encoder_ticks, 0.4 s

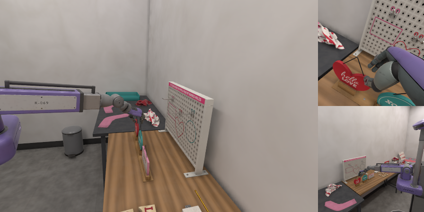R joints -2 83 64 4 -34 20, 745 63 161, 23 28 -93, 95 -26 15, 23, tips 15 35 122, 21 74 123, 4 71 123, -13 68 119, -27 69 108. Torso joints 694. Base. Camera 276 -807 567, 57 77 -29, 81 -58 6
2022,2991,64,2090,1664,2280,23,15,35,122,21,74,123,4,71,123,-13,68,119,-27,69,108,694,0,0,2048

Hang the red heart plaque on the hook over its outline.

2002,2933,77,2066,1729,2312,22,15,35,122,21,74,123,4,71,123,-13,68,119,-27,69,108,694,0,0,2048
